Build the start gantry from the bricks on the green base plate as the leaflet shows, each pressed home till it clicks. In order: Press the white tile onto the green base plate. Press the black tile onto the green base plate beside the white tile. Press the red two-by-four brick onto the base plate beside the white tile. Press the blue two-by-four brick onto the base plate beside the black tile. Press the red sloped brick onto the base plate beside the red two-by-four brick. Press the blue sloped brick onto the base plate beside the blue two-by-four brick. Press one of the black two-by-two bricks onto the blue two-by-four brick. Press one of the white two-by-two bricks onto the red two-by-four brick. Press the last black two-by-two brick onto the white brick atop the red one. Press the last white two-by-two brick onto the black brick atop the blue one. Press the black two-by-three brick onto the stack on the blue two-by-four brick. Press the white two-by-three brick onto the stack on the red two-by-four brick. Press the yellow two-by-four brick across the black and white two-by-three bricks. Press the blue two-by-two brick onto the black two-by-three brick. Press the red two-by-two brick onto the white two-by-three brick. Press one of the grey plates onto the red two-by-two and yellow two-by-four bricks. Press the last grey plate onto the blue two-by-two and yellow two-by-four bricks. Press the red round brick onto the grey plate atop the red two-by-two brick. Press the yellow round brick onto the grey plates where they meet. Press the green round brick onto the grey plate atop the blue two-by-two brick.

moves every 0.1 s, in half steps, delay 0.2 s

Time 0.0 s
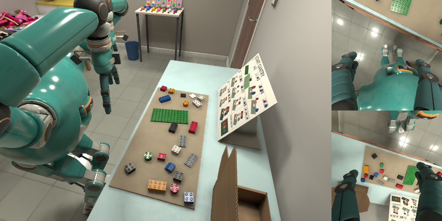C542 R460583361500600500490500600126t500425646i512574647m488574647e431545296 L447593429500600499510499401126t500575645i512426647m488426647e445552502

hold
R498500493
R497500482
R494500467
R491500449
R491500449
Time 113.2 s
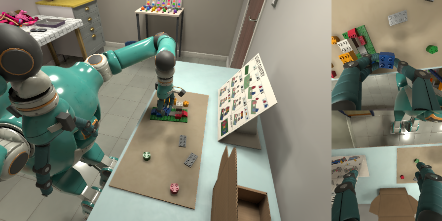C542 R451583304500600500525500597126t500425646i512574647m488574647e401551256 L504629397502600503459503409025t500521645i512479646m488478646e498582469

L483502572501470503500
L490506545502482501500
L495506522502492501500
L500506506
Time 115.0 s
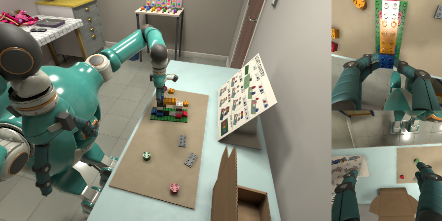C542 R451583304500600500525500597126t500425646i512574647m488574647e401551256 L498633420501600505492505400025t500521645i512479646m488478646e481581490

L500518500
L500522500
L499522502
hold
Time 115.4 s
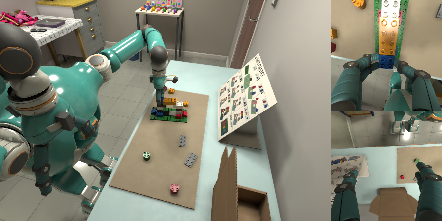C542 R451583304500600500525500597126t500425646i512574647m488574647e401551256 L498635420502600505492505400025t500521645i512479646m488478646e481582490

L501520503
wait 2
L501510503t500489496i500510497m500509497
L501502503t500501500i500501500m500501500
L499502502t500501500i500499500m500499500
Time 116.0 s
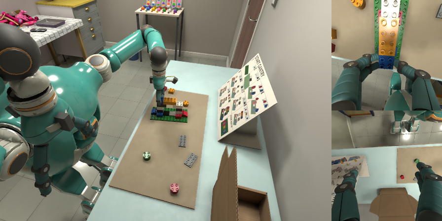C542 R451583304500600500525500597126t500425646i512574647m488574647e401551256 L498636420502600504492505400025t500520644i512478646m488478646e480582490

L500498500t500502500i500497500m500497500
L500488500t500502500i500496500m500496500
L501474504t500508500i500491500m500492500
L503460524500504500500t500517500i500484500m500484500
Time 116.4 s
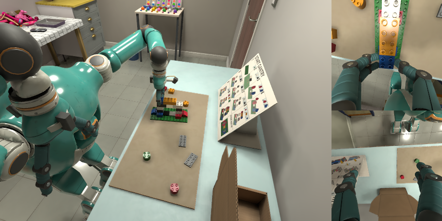C542 R451583304500600500525500597126t500425646i512574647m488574647e401551256 L498635421501600505492505400030t500524645i512477646m488476646e480582490

L503454549500510500500t500516501
L505466575499516502500i500490500m500490500
L508486593497520501500
L508512597497520501500
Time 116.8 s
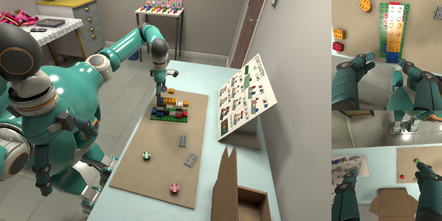C542 R451583304500600500525500597126t500425646i512574647m488574647e401551256 L499628426502600505488505401057t500537645i512464647m488463646e475579493

L507532595499520502500
L508544591500520500500e416486525
L507548588500520500500e427490518
L508550587498520499500e435492513
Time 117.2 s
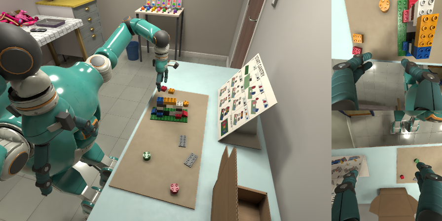C542 R451583304500600500525500597126t500425646i512574647m488574647e401551256 L500629446501600503474503403065t500542646i512459647m488459646e454575503

L506554584498518499500
L508554580500516500500
L505550569500516500500
L504538547501512498500
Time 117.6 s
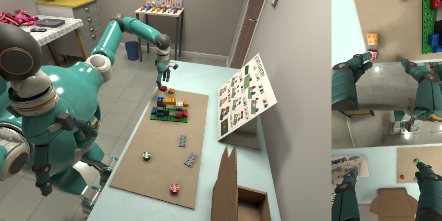C542 R451583304500600500525500597126t500425646i512574647m488574647e401551256 L501640465501600502461502408065t500542646i512459647m488459646e440573506

L502526526
L501514511
hold
hold
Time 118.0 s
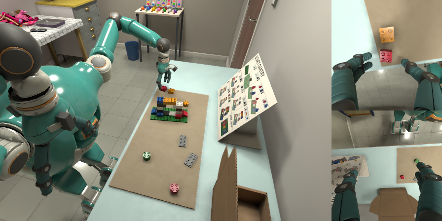C542 R451583304500600500525500597126t500425646i512574647m488574647e401551256 L502649476502600502453502412065t500542646i512459647m488459646e436572506

hold
L501512498t500492500i500508500m500508500
L501526498t500488500i500512500m500512500
L499530497t500488500i500512500m500512500
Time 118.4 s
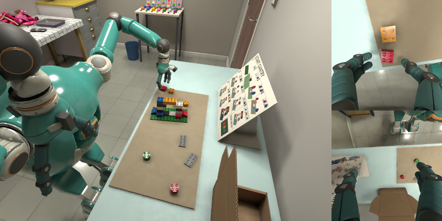C542 R451583304500600500525500597126t500425646i512574647m488574647e401551256 L502650477502600502453503412065t500541646i512459647m488459646e436572506

L499526497t500488500i500512500m500512500
L500516500t500488500i500512500m500512500
Lt500489500i500512500m500512500
Lt500494498i500504499m500504499
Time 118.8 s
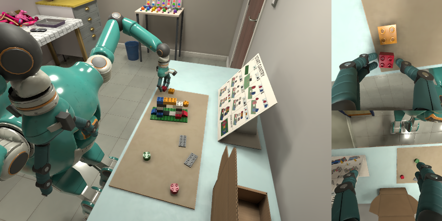C542 R451583304500600500525500597126t500425646i512574647m488574647e401551256 L502655476501600502453503412036t500527646i512473647m488473647e438572506

Lt500486495i500509497m500509497
Lt500478490i500515494m500515494
Lt500478490i500517494m500517494
L500498500t500477490i500519493m500519493
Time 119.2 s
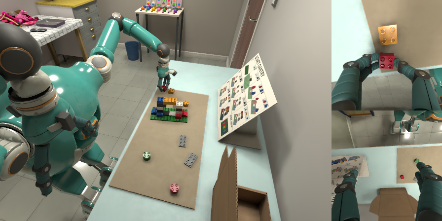C542 R451583304500600500525500597126t500425646i512574647m488574647e401551256 L502656476502600502453503412027t500522645i512478647m488478647e438572506

L501488498
L502472494
L509456473500496500500
L517444449501490503500
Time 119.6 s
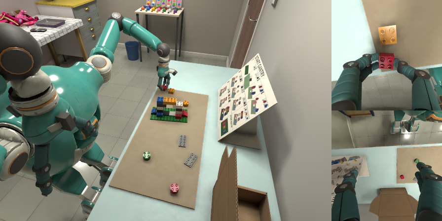C542 R451583304500600500525500597126t500425646i512574647m488574647e401551256 L502654476502600502453503412025t500521645i512478646m488478646e438572506

L525442428501486503500
L528444419500484500500
L530448415500484500500
L530450413502484501500
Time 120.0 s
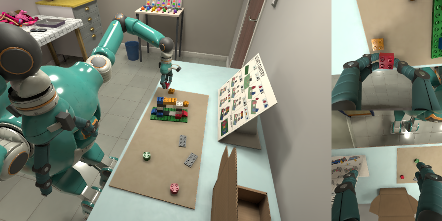C542 R451583304500600500525500597126t500425646i512574647m488574647e401551256 L507642464501600503461503408025t500521645i512478646m488478646e444573505

L531452411502482501500
L532456409500482500500
L532460407500482500500e594514449
L532468407500482500500e591510439
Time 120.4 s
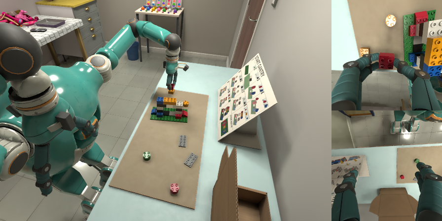C542 R451583304500600500525500597126t500425646i512574647m488574647e401551256 L513631445501600504473504404025t500521645i512478646m488478646e462578501

L532484409503482499500e584508435
L527500416503484499500e570510439
L520508437501488498500
L512510462500492500500
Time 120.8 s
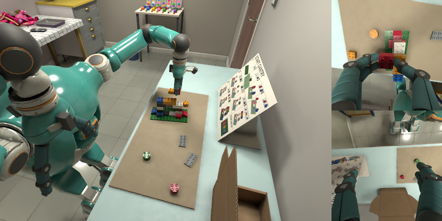C542 R451583304500600500525500597126t500425646i512574647m488574647e401551256 L520626425500600504486504401025t500521645i512478646m488478646e482580488

L507508483
L503506497
L500504500
hold
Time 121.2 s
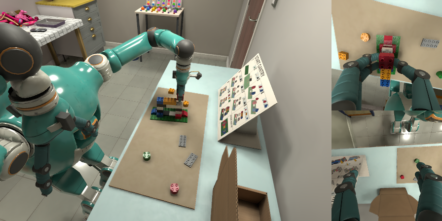C542 R451583304500600500525500597126t500425646i512574647m488574647e401551256 L523628418500600505491505401025t500521645i512478646m488478646e490582481

hold
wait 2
L501510503
L504518501
L502520501
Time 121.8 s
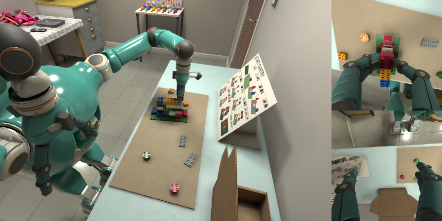C542 R451583304500600500525500597126t500425646i512574647m488574647e401551256 L523628418500600504491504401025t500521645i512478646m488478646e490582481

L498518499
L497516501
L497514501
L500510500
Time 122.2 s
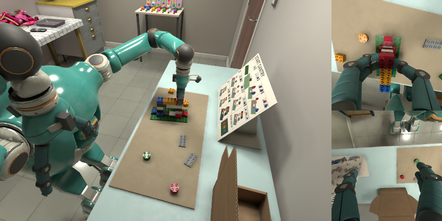C542 R451583304500600500525500597126t500425646i512574647m488574647e401551256 L523633418500600505491505401025t500521645i512478646m488478646e490583481

L500510500
L500512500
L500518500
L499524502
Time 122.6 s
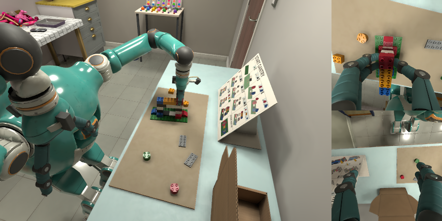C542 R451583304500600500525500597126t500425646i512574647m488574647e401551256 L523635418501600504491505401025t500521645i512478646m488478646e489584482

L499528502
L499528502
L499528502
hold
hold
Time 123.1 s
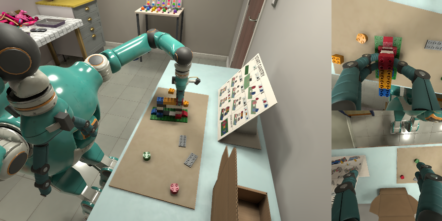C542 R451583304500600500525500597126t500425646i512574647m488574647e401551256 L523635418502600504491504401025t500520644i512478646m488478646e489584482

L499512502
L498498499501500504500
L498498499
hold
L500502500
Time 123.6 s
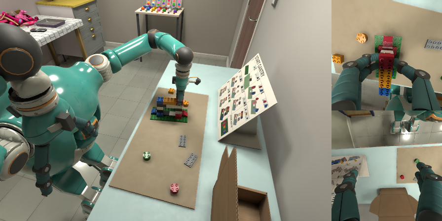C542 R451583304500600500525500597126t500425646i512574647m488574647e401551256 L523635418500600504491504401025t500520644i512478646m488478646e490585482

L500506500
L500512500
L500520500
L499526502
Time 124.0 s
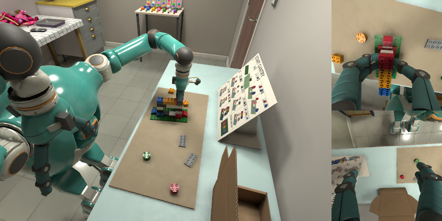C542 R451583304500600500525500597126t500425646i512574647m488574647e401551256 L522635418500600504491504401025t500520644i512478646m488478646e490585482

L499526502
L499526502
hold
hold
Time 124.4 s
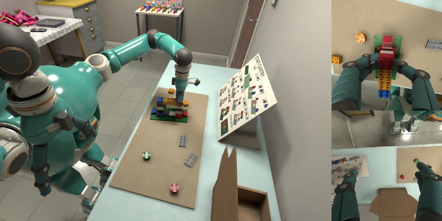C542 R451583304500600500525500597126t500425646i512574647m488574647e401551256 L522636418501600504491504401025t500520644i512478646m488477646e489585482

L499512502t500489497i500510498m500510498
L499502502t500499500i500501500m500501500
L499500502501500503500t500501500i500499500m500499500
L499498502t500502500i500497500m500497500
L500488500t500503500i500496500m500496500
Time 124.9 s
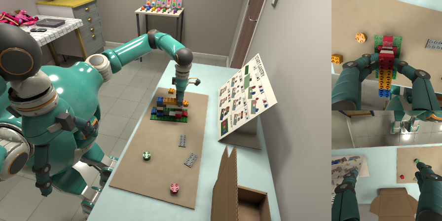C542 R451583304500600500525500597126t500425646i512574647m488574647e401551256 L522636418500600504491504401027t500521645i512477646m488477646e490585482

L501474496500498500500t500507500i500493500m500494500e502486492
L504458476501490498500t500508500i500495500e514482477
L506454449501478498500e529484457
L511472415500462500500e546492431
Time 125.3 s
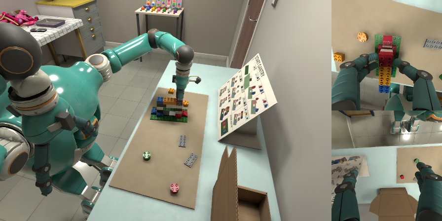C542 R451583304500600500525500597126t500425646i512574647m488574647e401551256 L523632418499600505492505400038t500527645i512471646m488472646e490584481

L514496393498452499500
L514518385499448497500
L514532385499448497500
L513538389499450497500
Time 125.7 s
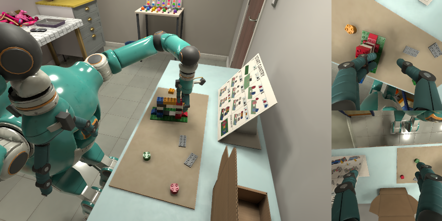C542 R451583304500600500525500597126t500425646i512574647m488574647e401551256 L525628398499600504521504402044t500531645i512470646m488470646e499582467

L513544389498450499500
L514548391498450499500
L515550396499450497500
L513548403499456497500
